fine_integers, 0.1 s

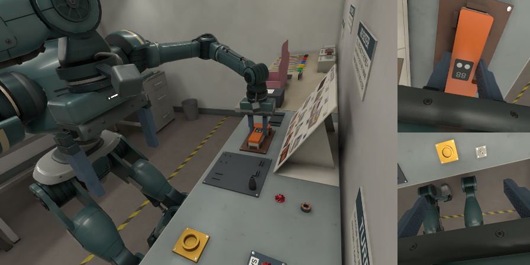R 382 -162 268, 1 0 -100, 0 -100 0, 110. L 446 346 44, 0 2 -100, -100 0 0, 36. Base. Camera 633 -327 445, -48 73 -48, 87 47 -16
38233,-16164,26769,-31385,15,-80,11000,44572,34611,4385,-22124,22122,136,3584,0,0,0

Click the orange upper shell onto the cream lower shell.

38489,-16022,26714,-31406,16,-16,11000,44487,34651,1685,-22187,22173,170,2583,21,3,-3
